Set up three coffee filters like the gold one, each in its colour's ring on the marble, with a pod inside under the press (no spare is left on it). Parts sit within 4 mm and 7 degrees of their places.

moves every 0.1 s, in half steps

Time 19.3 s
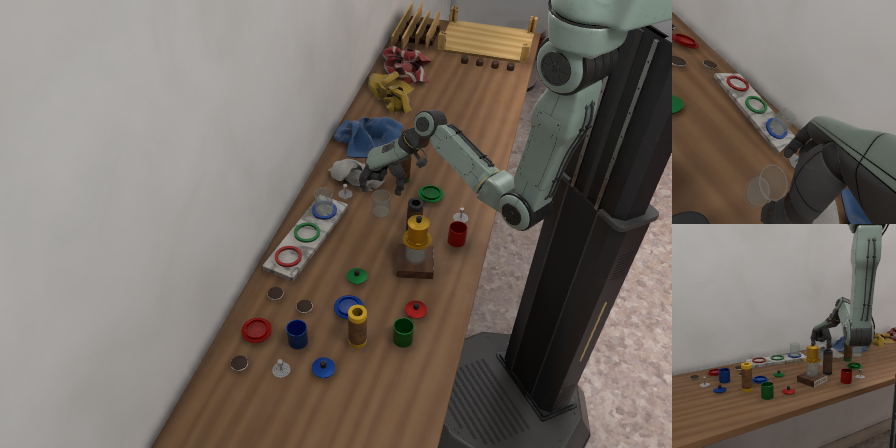C545 R528810593500600500402500518051t520508649i520604650m508552589r486549579e610764524

R502532500i500494500
R502534500t500505500i500495500
R500530500t500504500i500495500
R500524500t500504500i500495500
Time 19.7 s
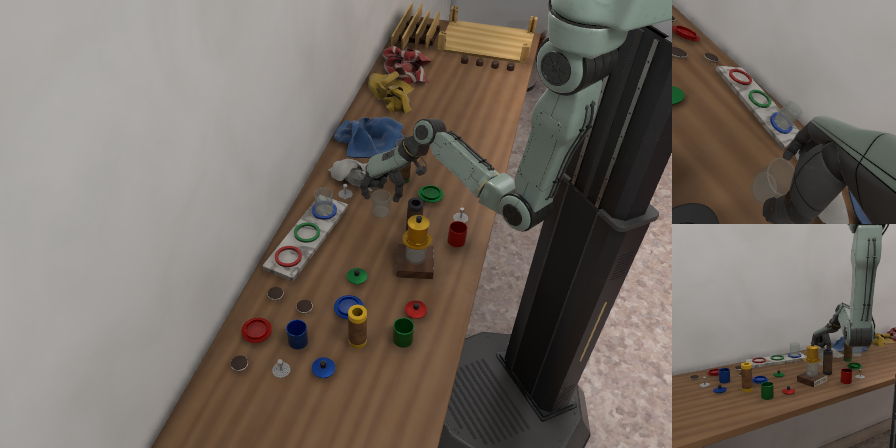C545 R528816593500600500402500518043t520513649i520598650m508552589r486549579e610764524

R500516498t500504500i500495500
R500510500t500504500i500495500
Rt500504500i500495500
Rt500504500i500495500
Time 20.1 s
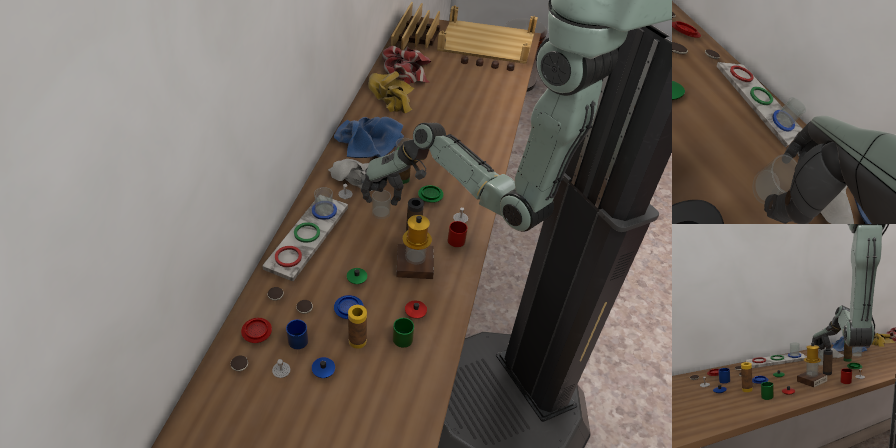C545 R528820593500600500402500518034t520518649i520591650m508552589r486549579e610764524

Rt500501500i500499500
Rt500508499i500492499m500500498r500500499
Rt501516497i502484497m500500496r500500496
Rt502522496i503479495
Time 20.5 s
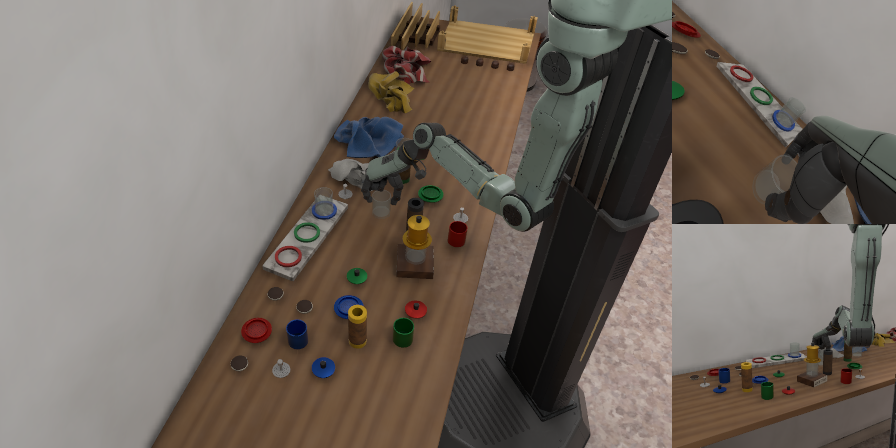C545 R528820593500600500402500518032t519520649i520590650m508552587r486549578e610764524

Ri503480496m500500496r500500496
Rt501522496i502478495m500500496r500500497
R500496500m500500496r500500497
R500484498m500500496r500501497
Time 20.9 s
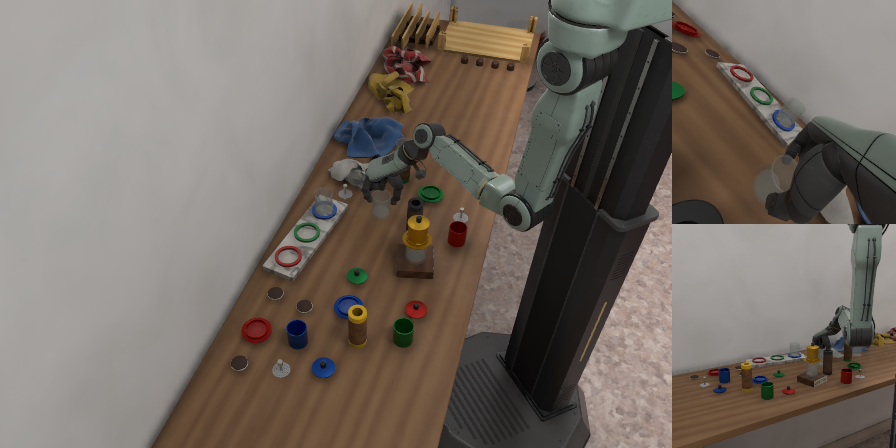C545 R528820593500600500402500518031t519520648i520589650m508552583r487549574e610764524

R498470496
R488460480t502523496m500500496r500501497
R474454461
R453456438m500501497r500501497
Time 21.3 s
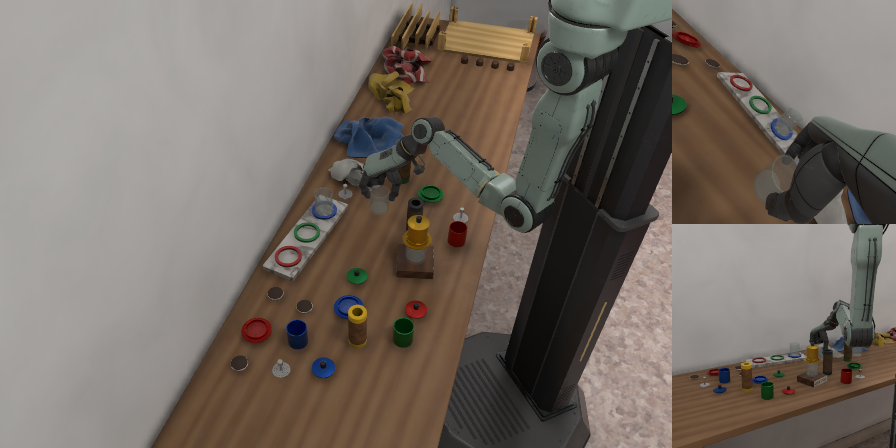C545 R526811589500600500402500518031t519520649i519589649m508552577r486550570e611765522

R435462424
R415468421
R398474427
R384480444
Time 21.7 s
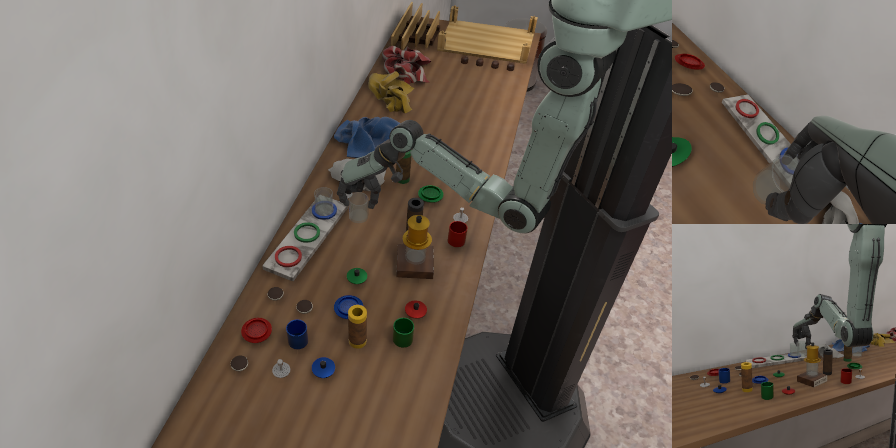C545 R508804572500600501402500518031t519520649i519589649m508553576r486551568e607764523

R378486459
R380494478
R392506493
R421520503
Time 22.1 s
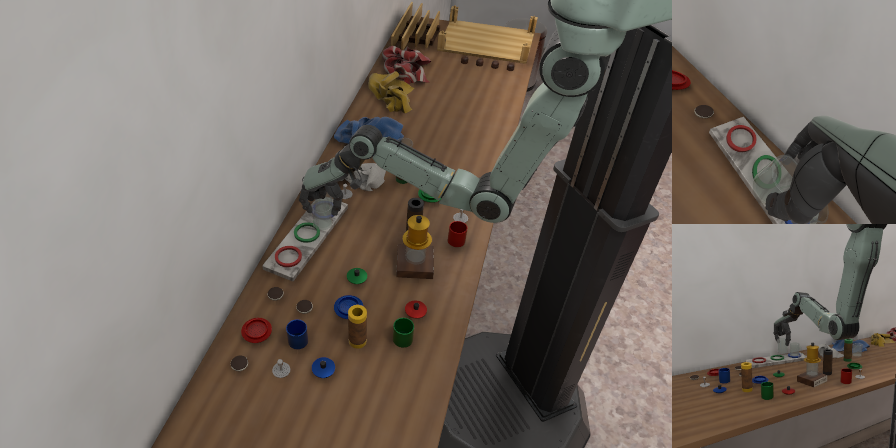C545 R485803566501600500402501518031t519520649i519589649m508553576r486551568e589761530

R451532506
R477530505
R494522503
R502512502
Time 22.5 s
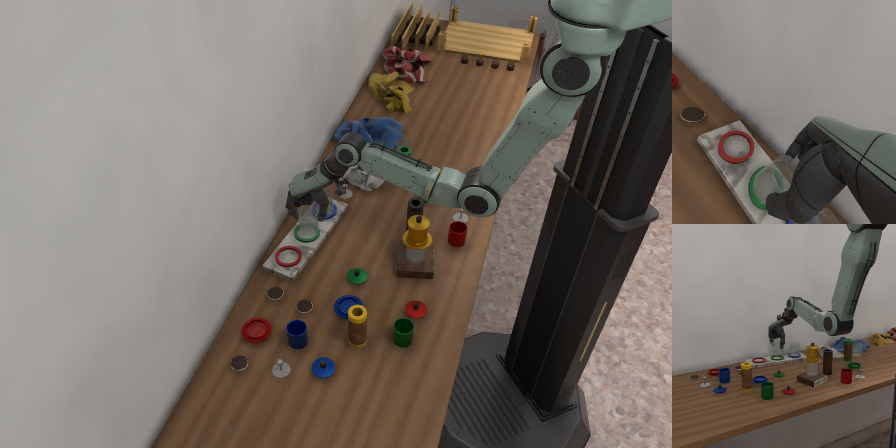C545 R475810567500600500402500518031t519520649i519589649m508553576r486551568e584759532

hold
hold
R500500502
hold
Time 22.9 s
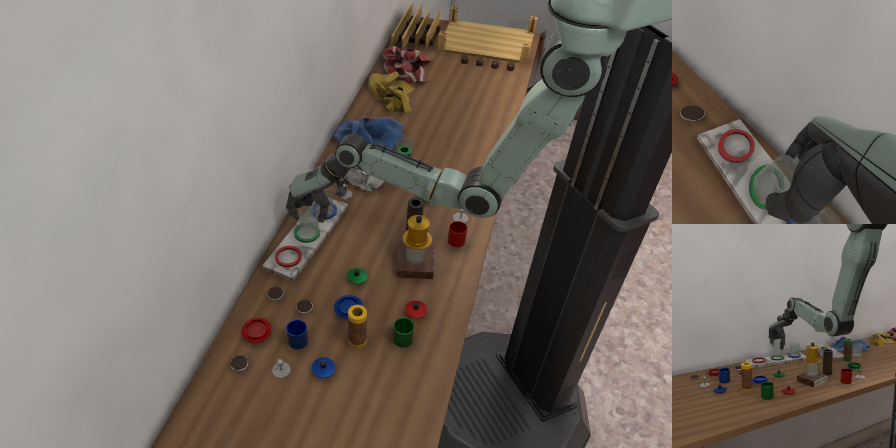C545 R475810567500600500402500518031t519520649i519589649m508553576r486551568e585759532

hold
hold
R493502507
R488504513
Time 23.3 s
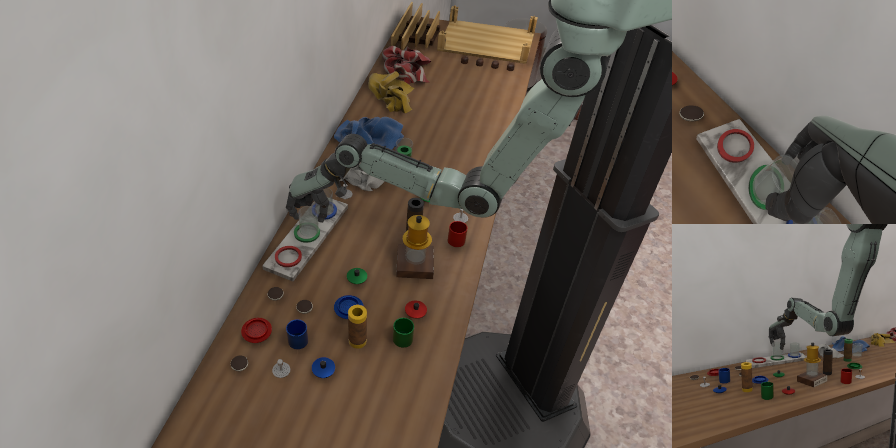C545 R475810567500600500402500518031t519520649i519589649m508553576r486551568e584759532

R488506513
R493510509
R498514504
R500514500
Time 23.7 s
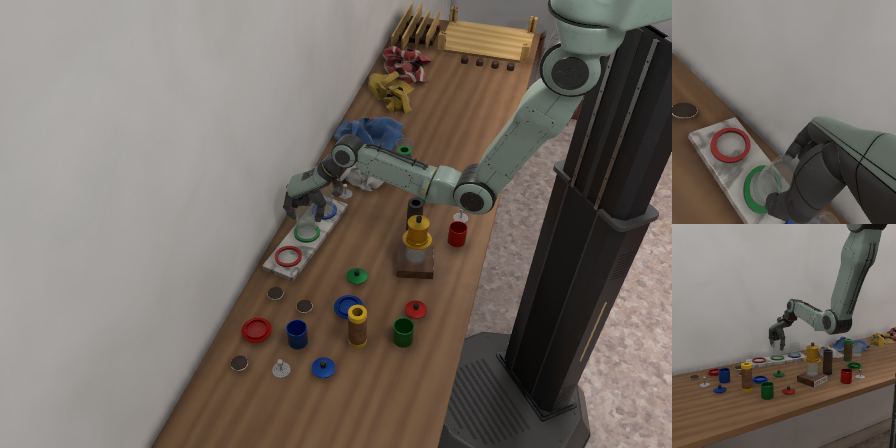C545 R473813570500600500402500518031t519520649i519589649m508553576r486551568e582758533

R500512498
R500510498
hold
hold
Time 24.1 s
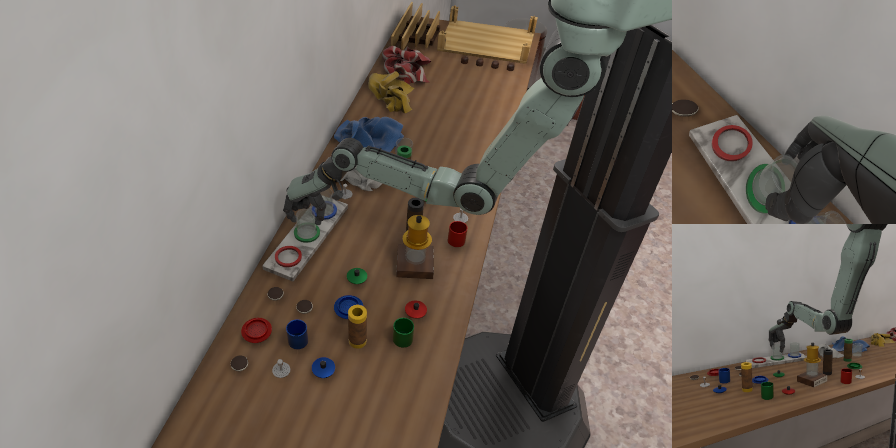C545 R473815569500600500402500518031t519520649i519589649m508553576r486551568e582758533

hold
R500500500t501517497i502484497m500501500r500501500
Rt500506499i501494499m500501500
Rt500499500i500501500m500499500r500499500
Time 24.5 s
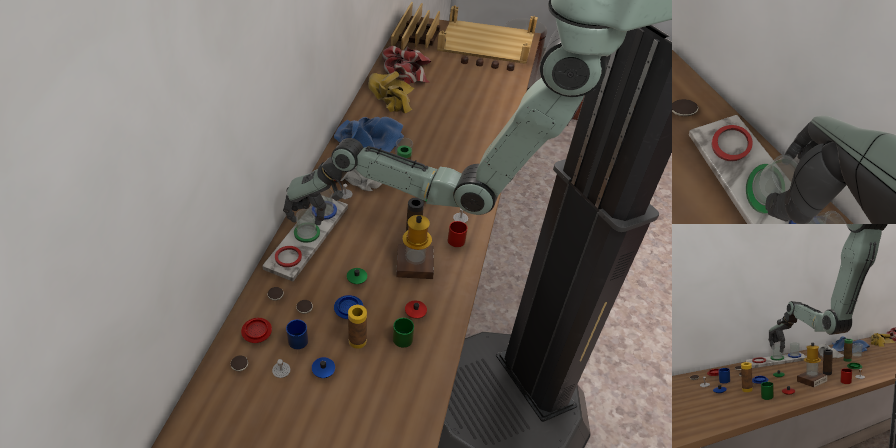C545 R473815569500600500402500518033t519520648i519589649m508554576r486551568e582758533

R500498500500498500500m500499500r500499500
hold
R502498500t500499500i500501500
R502486500t500497500i500503500
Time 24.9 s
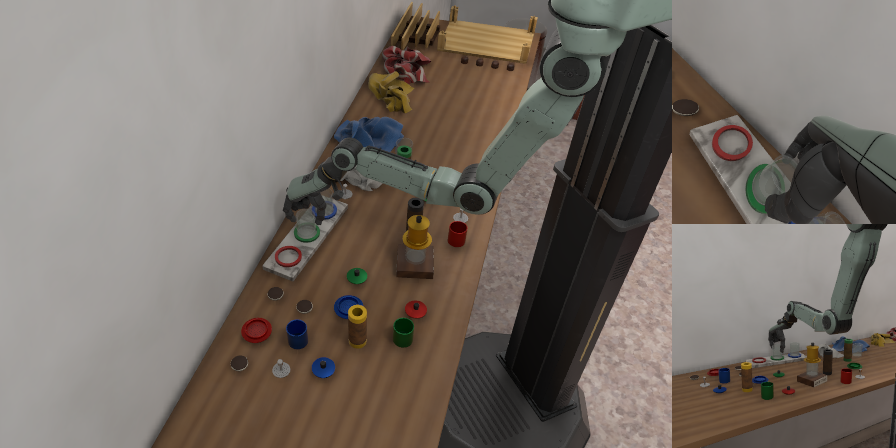C545 R473815570500600500401500517035t519518649i519591650m508553576r486550568e582758533

R503470504500502500500t500494500i500507500m500500504r500499503
R514456516t500492500i500510500m500500507r500499506
R530450532500498500500t500491500i500510500m500498509r500498507
R550452554t501495500m500500507r500499507
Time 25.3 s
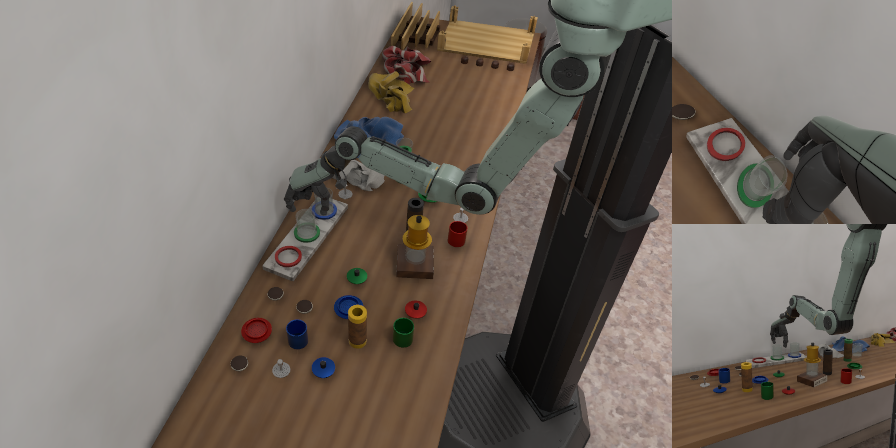C545 R476806573499600500402499517048t519510649i519601650m508552583r487549573e584759534

R566460574498496498500m500500506r500500506
R578470588498494498500r500500504
R583478595500494500500
R585484597500494500500m500500501
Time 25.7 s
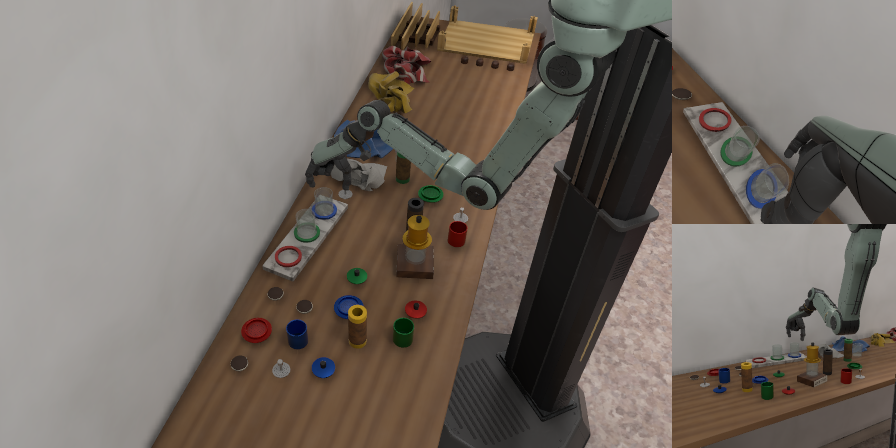C545 R493799591499600500401499514051t520508649i519604650m508552589r487548579e589759539

R587486597500494498500
R587488599500494498500
R587488599500494498500
R587488597500494498500
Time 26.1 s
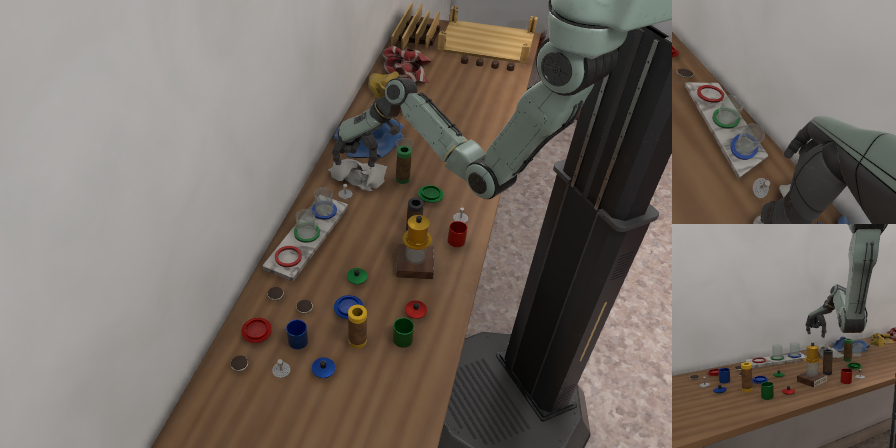C545 R512796613499600500400499509051t520508649i519604650m508552589r487548580e593758548

R587488597500496498500
R587490597500496498500
R587492597500494498500
R587500597500494498500
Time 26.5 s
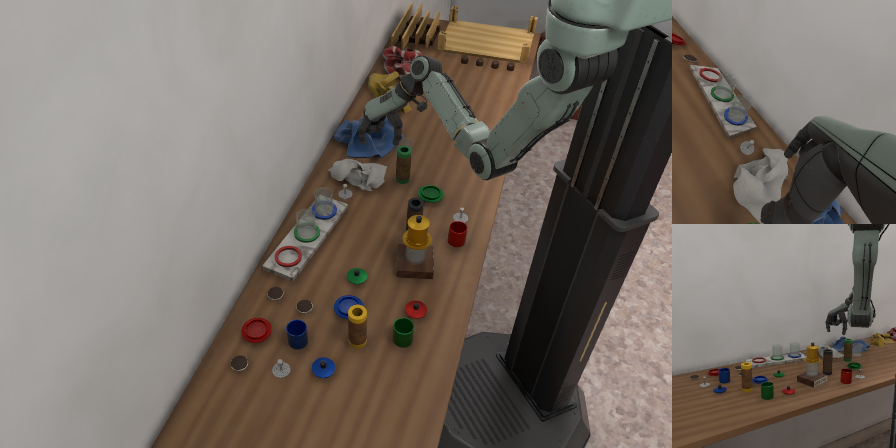C545 R531794634500600499400500505051t520508649i519604650m508552589r487548580e596754561

R585508597500494498500
R574526585
R562542570502498500500
R541552545502498500500
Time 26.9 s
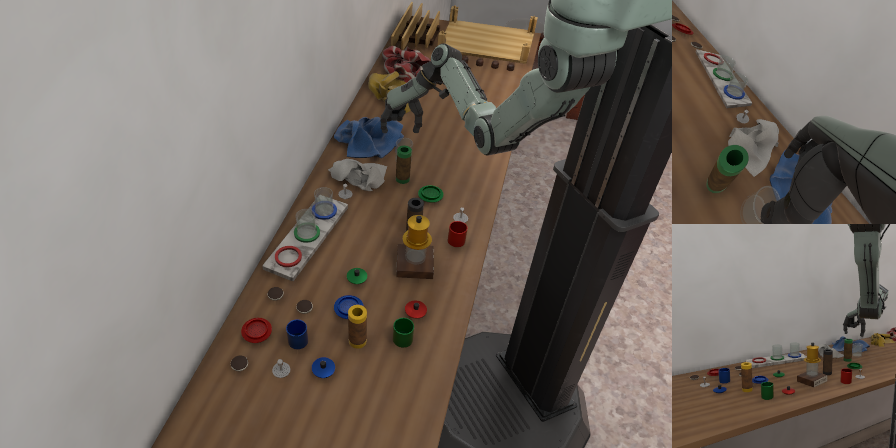C545 R548800653499600499400499501051t520508649i519604650m508552589r487548580e600747575

R521552523
R507540507
R500526500502500498500
R498512498
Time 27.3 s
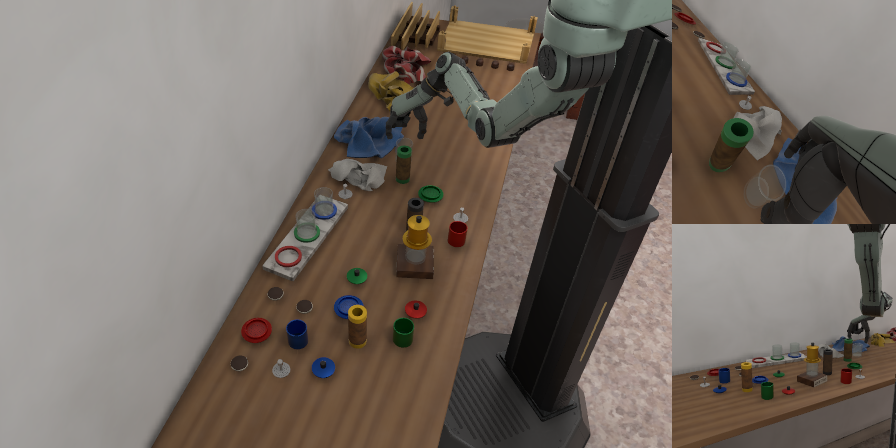C545 R551809656500600499400500501051t520508649i519604650m508552589r487548580e600745578

R498504498
hold
hold
hold
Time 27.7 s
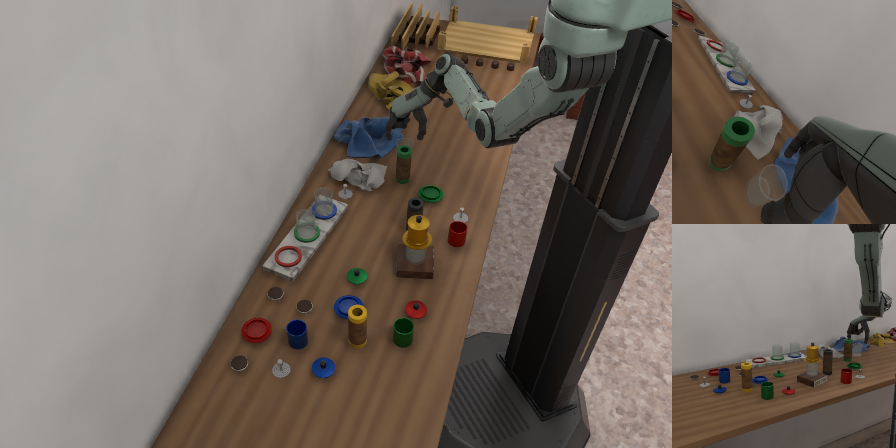C545 R550809656500600500400500501051t520508649i519604650m508552589r487548580e600745577

hold
hold
hold
hold
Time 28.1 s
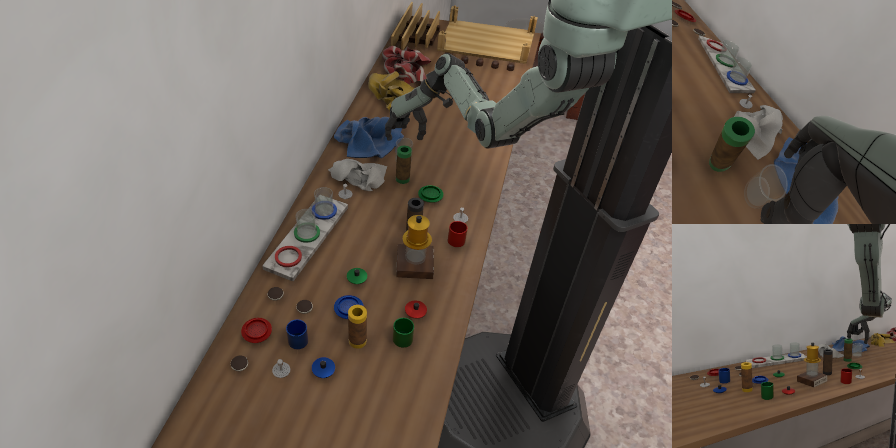C545 R550809656500600500400500501051t520508649i519604650m508552589r487548580e600745577

R500512498t500504500i501495500
R498524498t500506500i501494500
R498532500i500494500
R500532502t500505500i500495500
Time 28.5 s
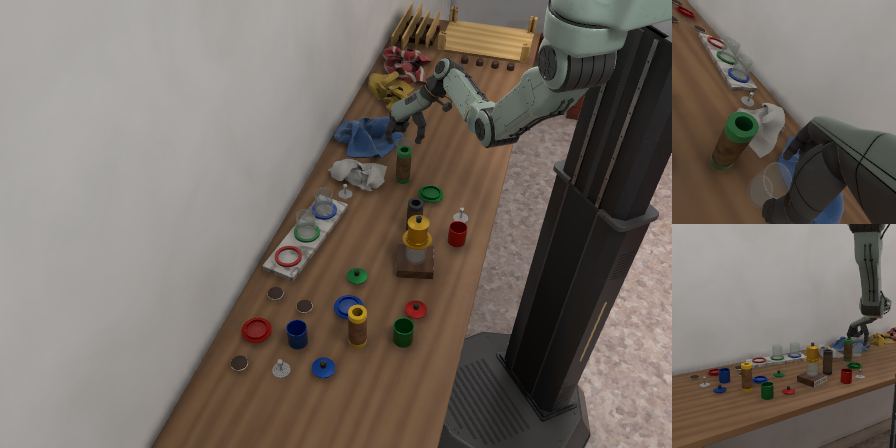C545 R550814656500600500400500501043t520513649i520598650m508552589r487548580e600744578

R500530500t500505500i500495500
R500522500i500495500
R500514500t500504500i500495500
R500508500t500504500i500496500
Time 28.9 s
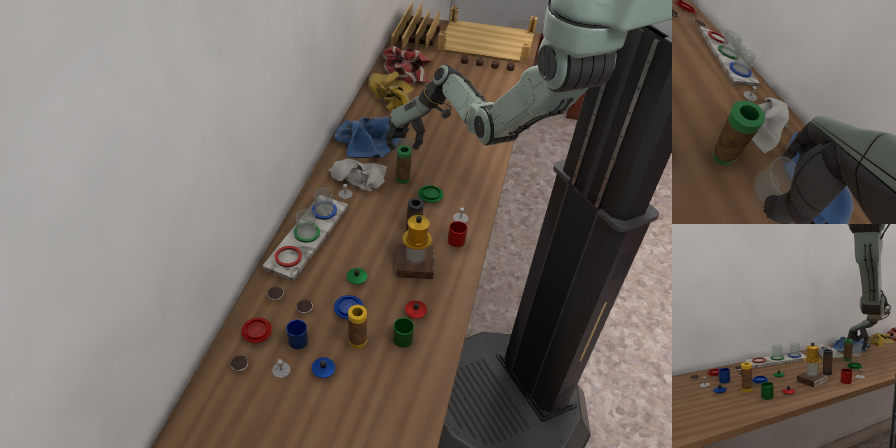C545 R550819656500600500400500501036t520517649i520592650m508552589r487548580e600744579

R500504500t500504500i500496500
Rt500499500i500500501
Rt501507499i501492499m500500499r500500499
Rt501516498i502484497m500500496r500500496
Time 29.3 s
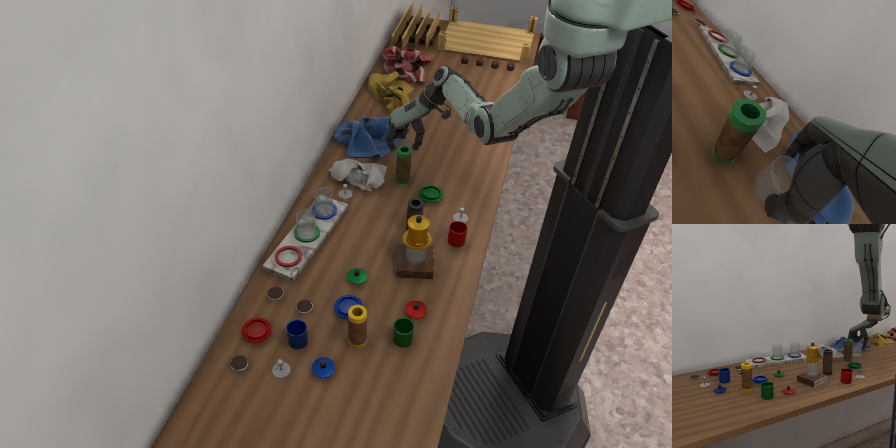C545 R550819656500600500400500501033t520519649i520590650m508552589r487548579e600744579

Rt501522496i502479495
Rm500500496r500500496
R500498498t501523496i503479496m500500496r500500497
R500486500m500500496r500500497
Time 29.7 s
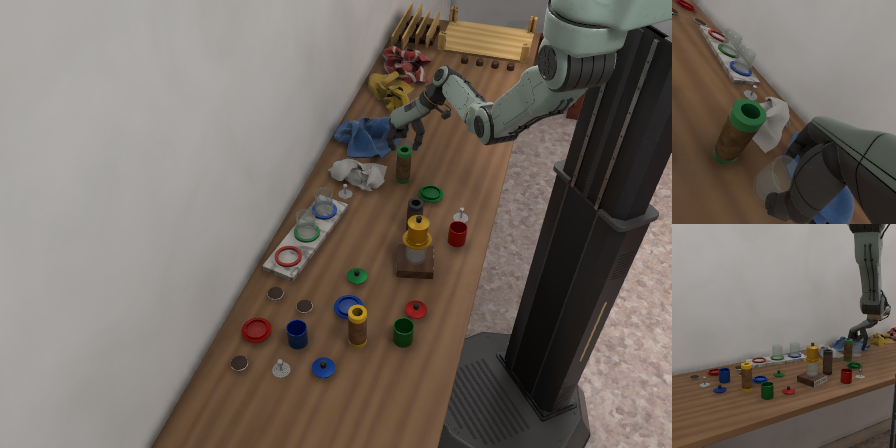C545 R550819656500600500400500501031t520520648i519589649m508552584r487548574e600744579

R500468500m500500496r500501497
R500446498t501522496m500500496r500501497
R497428496
R491408489m500501497r500501497
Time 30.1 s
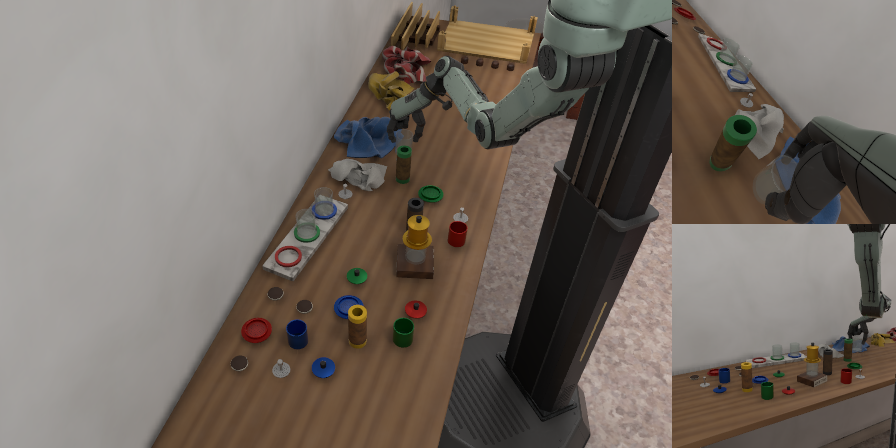C545 R550811656500600500400500501031t520521649i520589650m508552579r487549571e600745577

R484396480
R472396462498498500500
R458402447498496500500m500501499r500502499
R442424429498496500500
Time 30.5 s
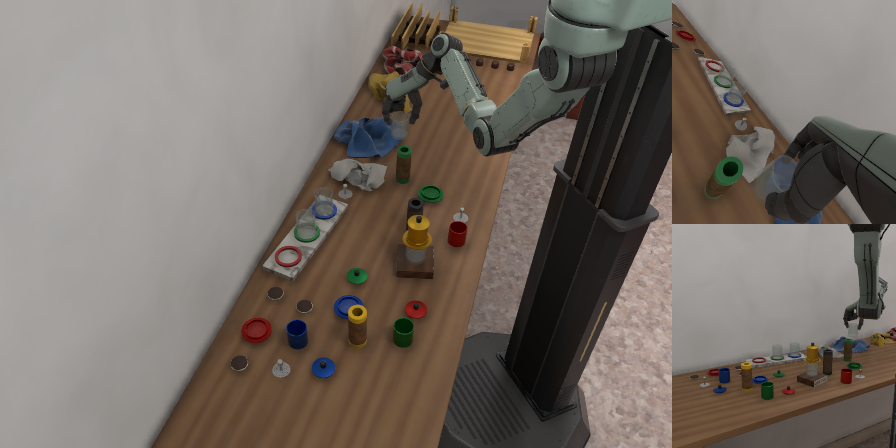C545 R545789649500600501400500500031t520521649i520589650m508553577r487550568e598748572

R432448415498496500500
R427478405498494500500
R423496402
R423508402498496502500
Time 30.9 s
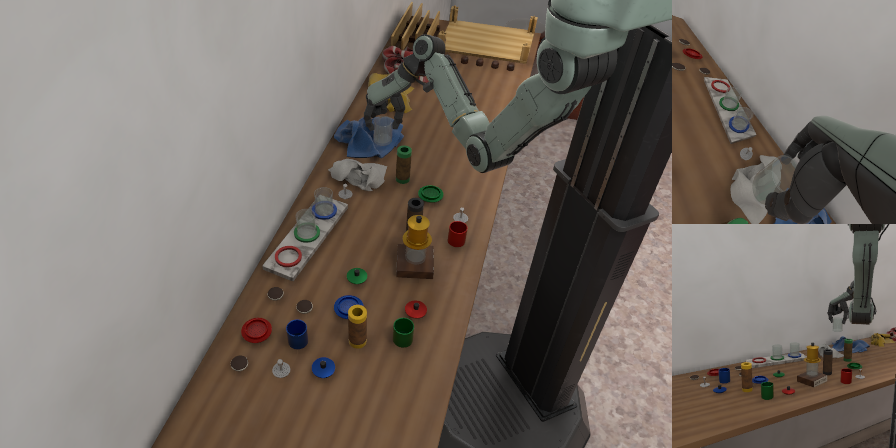C545 R528780628500600501400500496032t520521648i520589650m508554576r487552568e593753562

R425512402498494502500
R427514403
R425514404500496502500
R425514404500494500500
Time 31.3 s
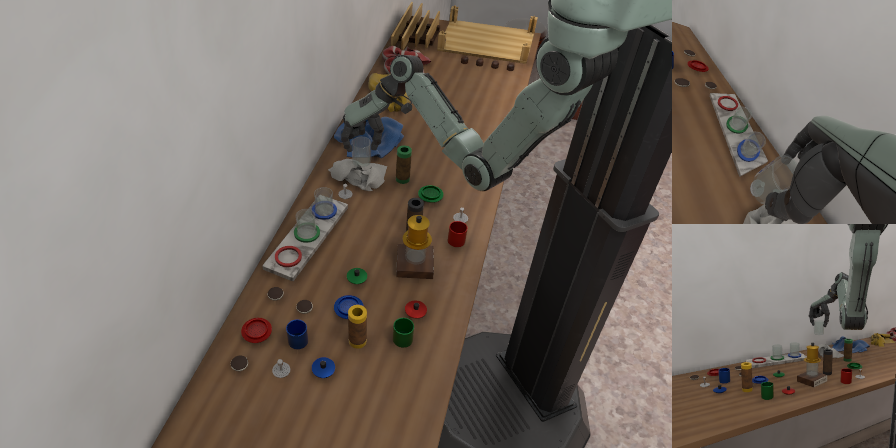C545 R514782609500600500400500494032t520521649i520589650m508554576r487552568e590757550

R425514402
R425514404500496502500
R427514405500496502500
R427514405498496502500
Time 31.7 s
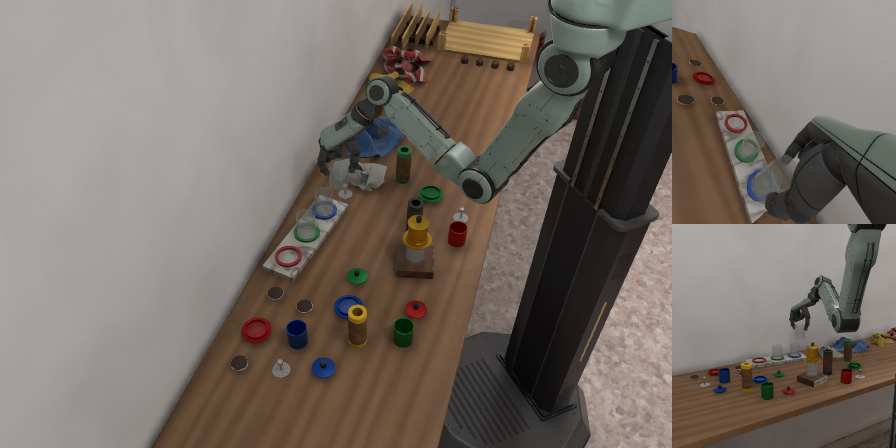C545 R495786586501600501401501490032t520521648i520589650m508554576r487552568e586758542

R425514402498494502500
R425512404500494502500
R425512404500496502500
R425518404500496502500
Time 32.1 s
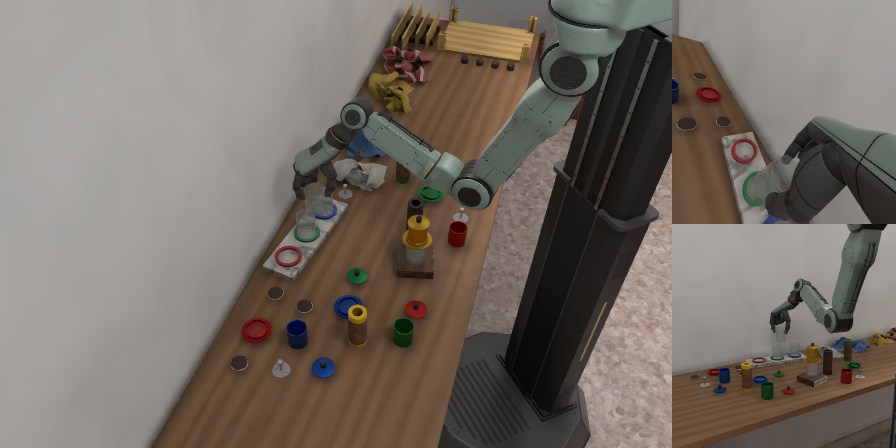C545 R479789564501600500401501486032t520521648i520589650m508554576r487552568e581757536

R428528409500496502500
R439548422500496502500
R451564440
R472568464
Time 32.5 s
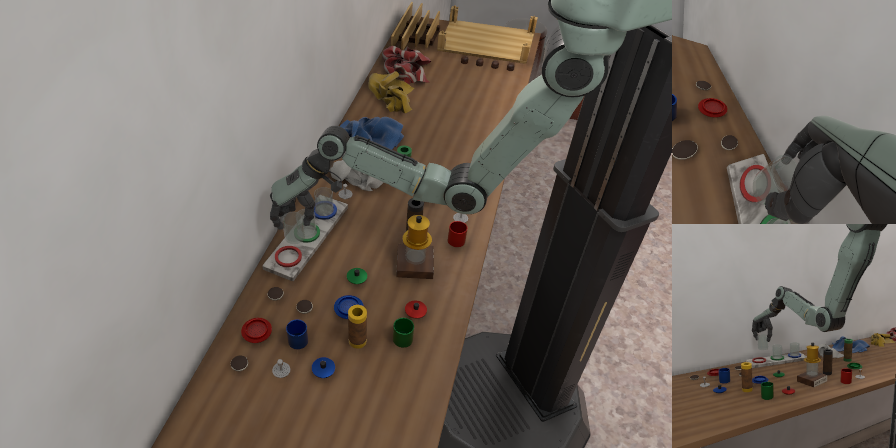C545 R465799547501600500401501484032t520521648i520589650m508554576r487552568e575756531

R488560484
R498542496
R500524500
R500512502
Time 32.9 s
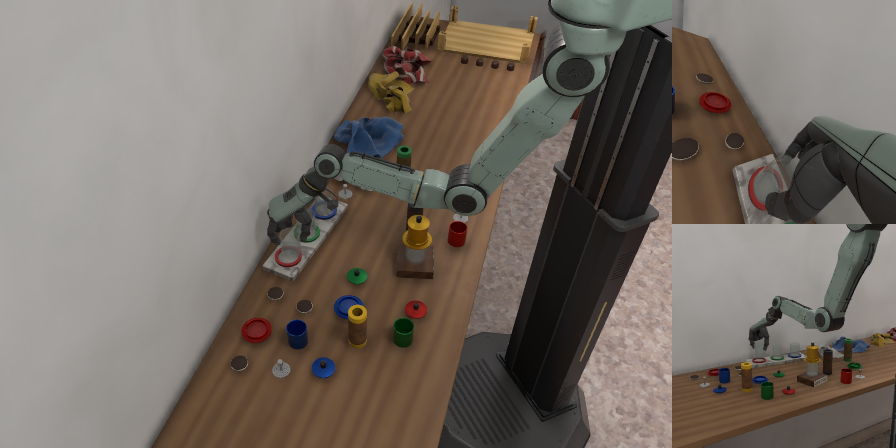C545 R464809544500600500401500484032t520521648i520589650m508554576r487552568e575756530

hold
hold
R502500500
hold
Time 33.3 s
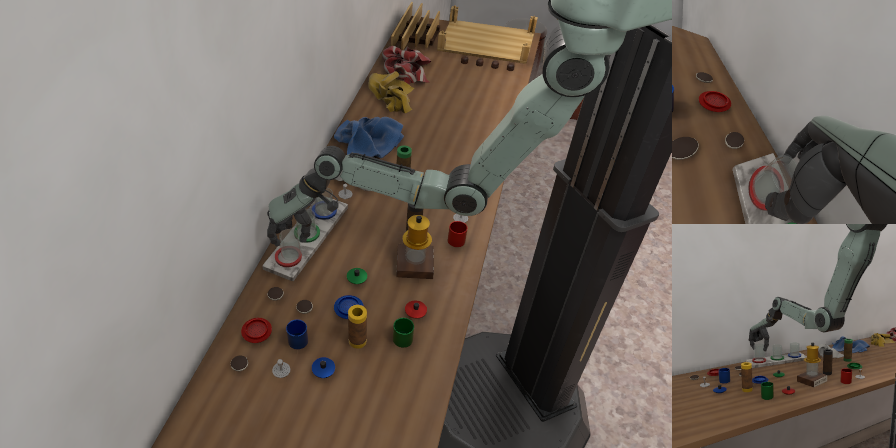C545 R464810545500600500401500484032t520521648i520589650m508554576r487552568e575756530

hold
hold
R491502505500498500500
R485504508
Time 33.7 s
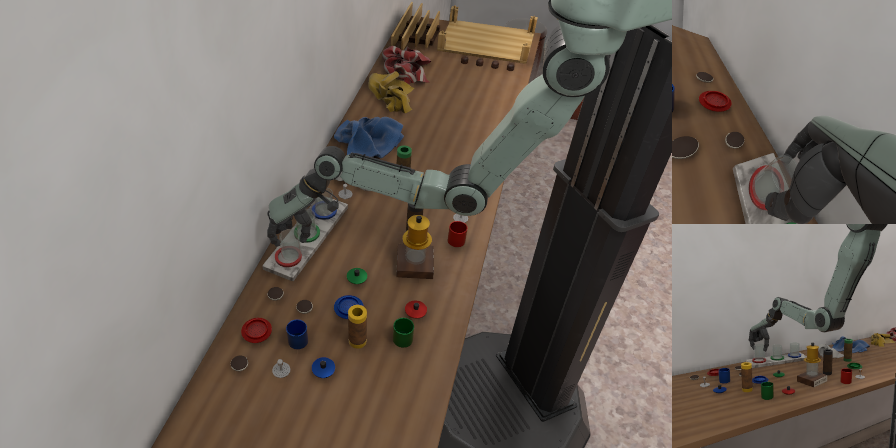C545 R463810545500600500401500483032t520521648i520589650m508554576r487552568e574756530

R487506509
R491508505
R498512502
R500514500
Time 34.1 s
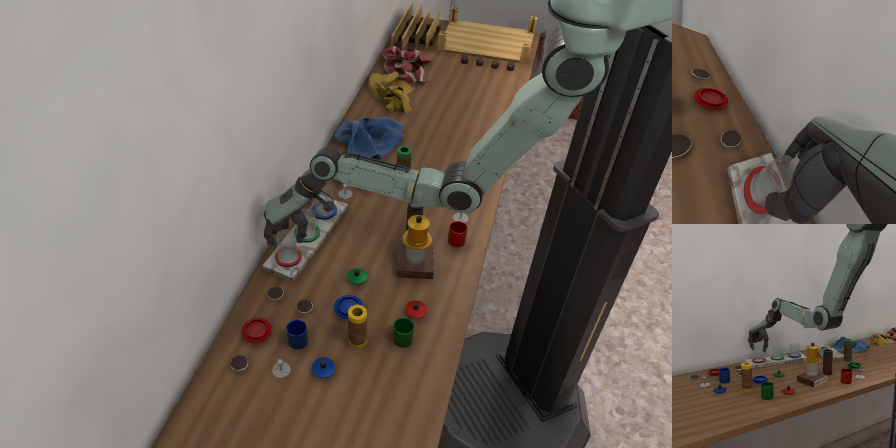C545 R461812546500600500402500483032t520521648i520589650m508554576r487552568e572755531

R500514500
R500510500
hold
hold
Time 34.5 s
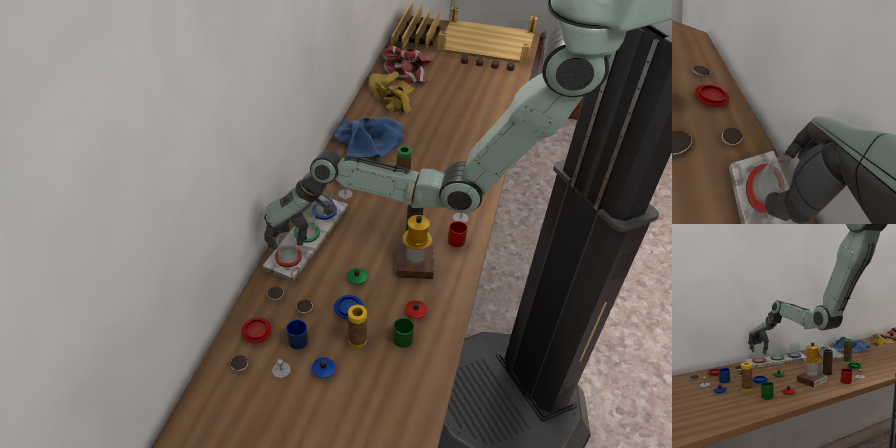C545 R461815546500600500401500483032t520521648i520589650m508554576r487552568e572755531

hold
hold
hold
Rt501511498i501489498
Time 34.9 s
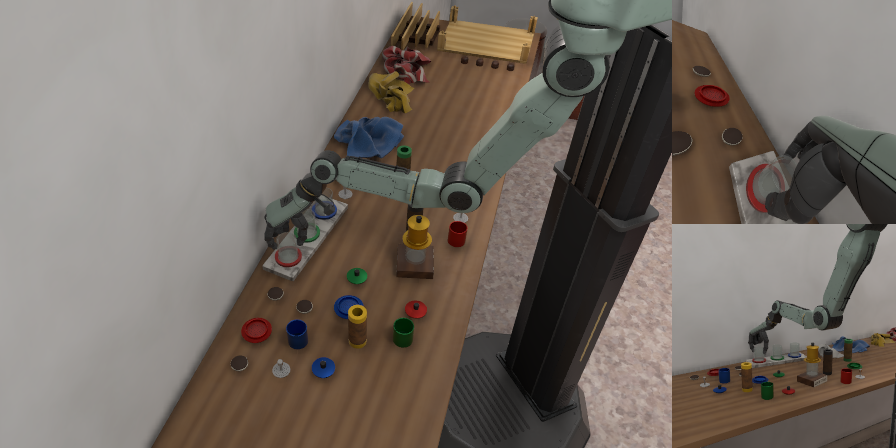C545 R461815546500600500401500483032t520521648i520589650m508554576r487552568e572755531

Rt499500500i500499500
Rt500499500i500501500
hold
Rt501500500i500501500
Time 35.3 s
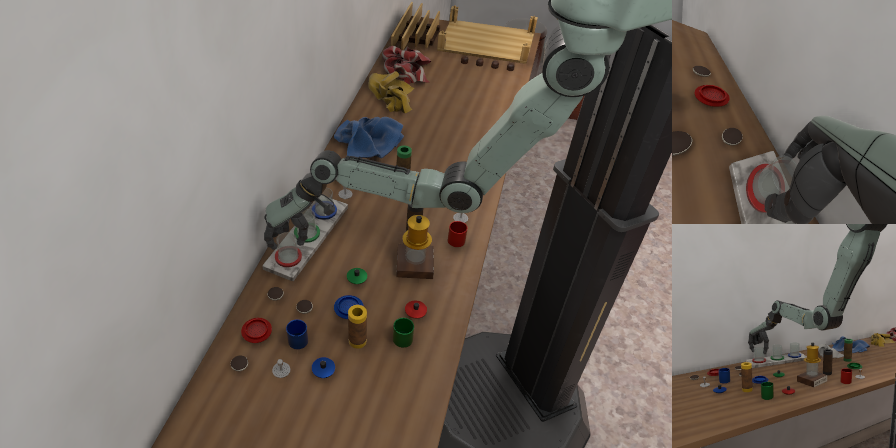C545 R461815546500600500401500483035t520519649i520591650m508554576r487552568e572755531

R500498500t500499500
R500486500t500495500i500505500m500500501r500500501
R502470496t500492500i500509500m500499506r500498505
R516458484t500494500m500498509r500497508
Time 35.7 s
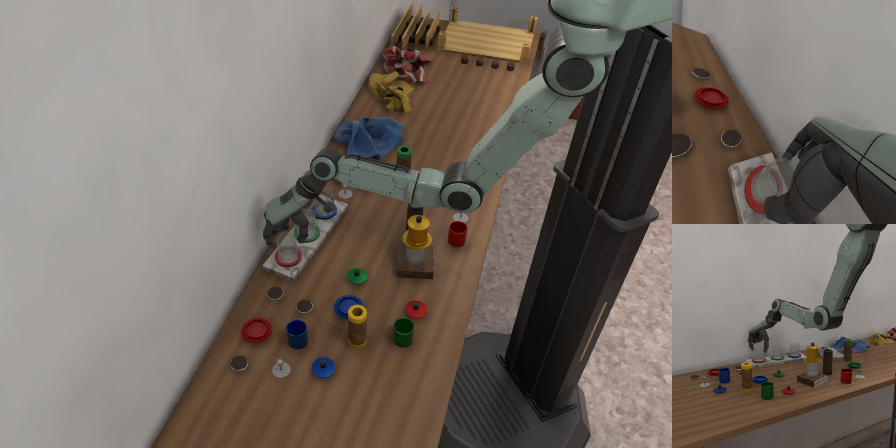C545 R461811546500600500401500483042t520514649i520596650m508554578r487551570e573755531

R532452468m500498509r500497508
R553462446m500500507r500499506
R571478426
R585494413r500500502
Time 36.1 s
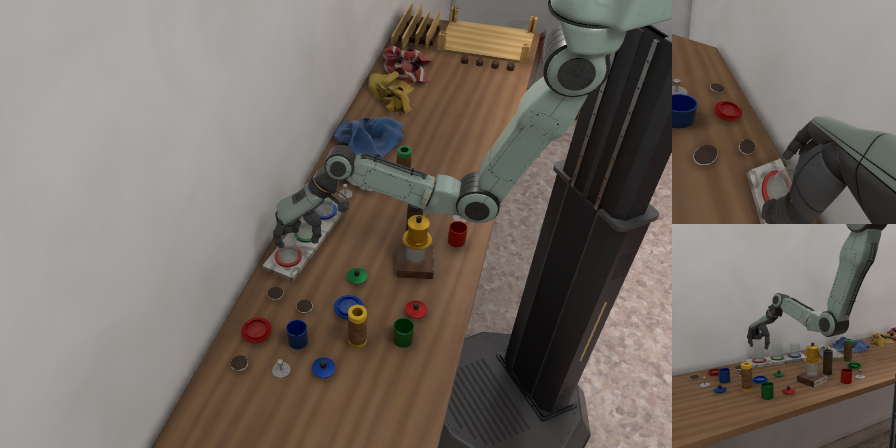C545 R472803535499600500401500483046t520511649i520600650m508552588r487549578e584760526

R588506408498500500500m500500501
R590518408
R587526412
R578536419
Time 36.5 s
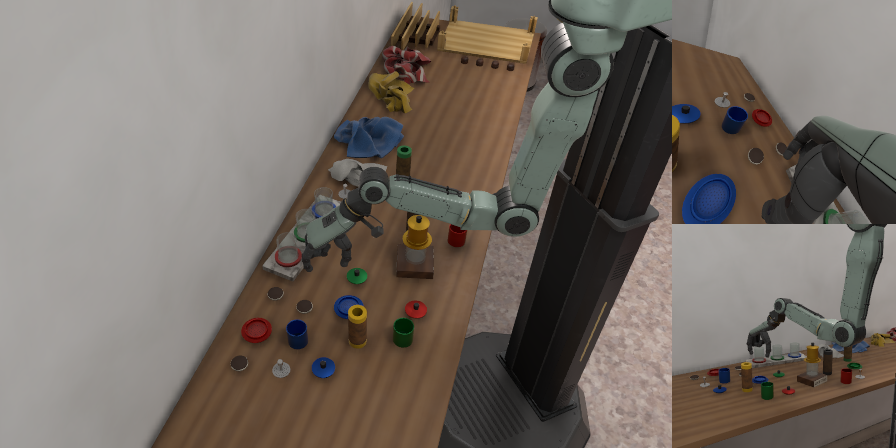C545 R491806515499600500401499483046t520511649i520600650m508552589r487549579e605764519

R567544429
R548550451
R527550473
R512538487
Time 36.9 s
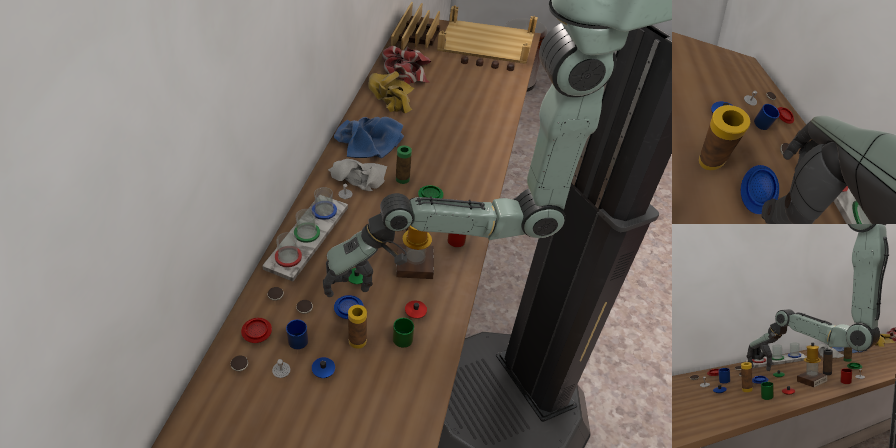C545 R502816504499600500401499483046t520511649i520600650m508552589r487549579e617765519

R502524496
R500512500
R500506500
hold
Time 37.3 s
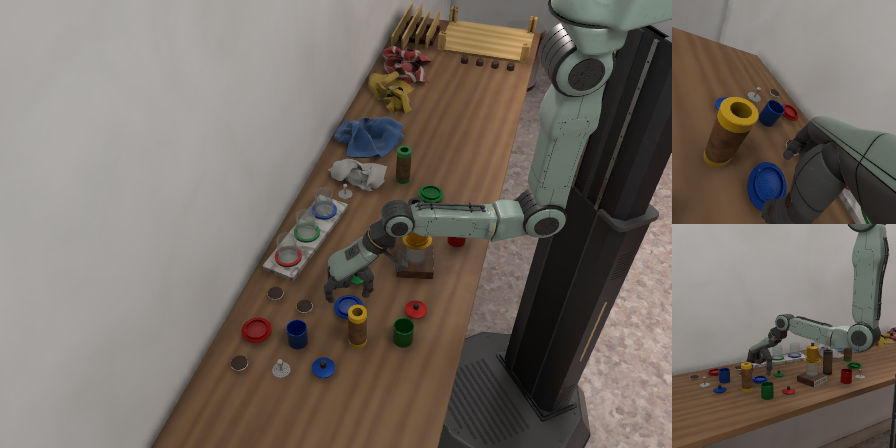C545 R502820503500600500401499483046t520511649i520600650m508552589r487549579e617765519

hold
hold
R500512500t500504500i500497500
R500524500t500506500i500495500
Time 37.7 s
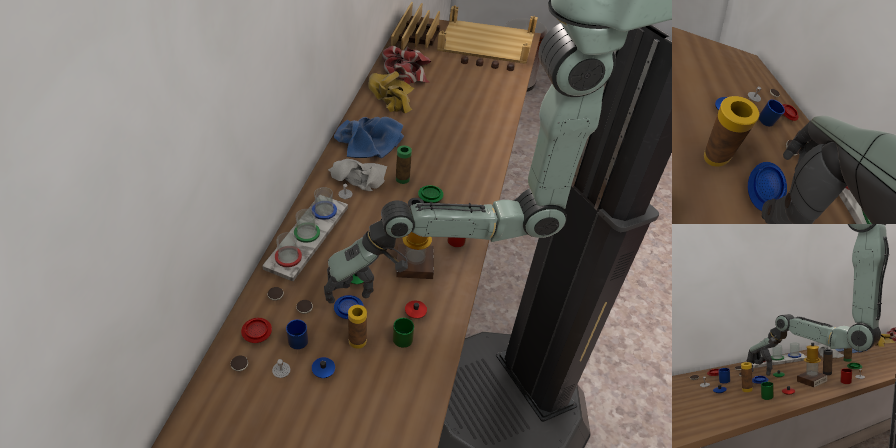C545 R502821503500600500401500483045t520512649i520600650m508552589r487549579e617765519

R500528500i500495500
R502526500t500502500i500498500
R500522500t500508499i501492499m500500498r500500499
R500518500t500502500i500499500m500500501r500500501
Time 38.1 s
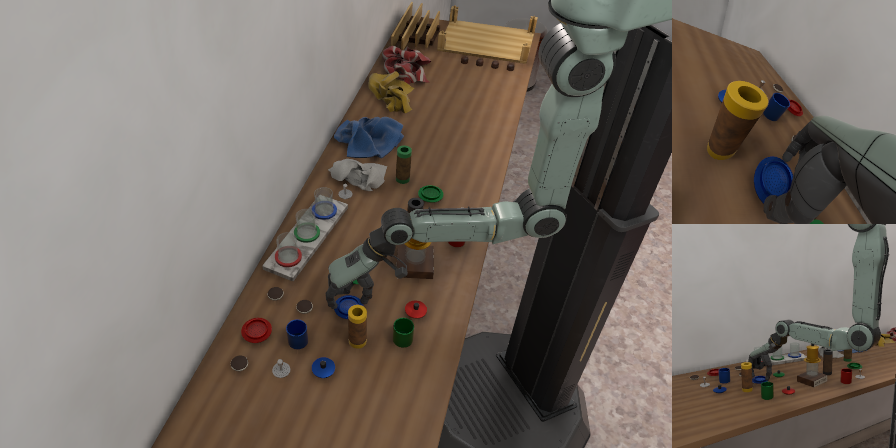C545 R503826503500600500401500483038t520516649i520595650m508552589r487549579e617765519

R500512500t500507500i500493500m500500499r500500499
R502510500t499499500i499502500m500500501r500500501
R500508500t500499500
hold
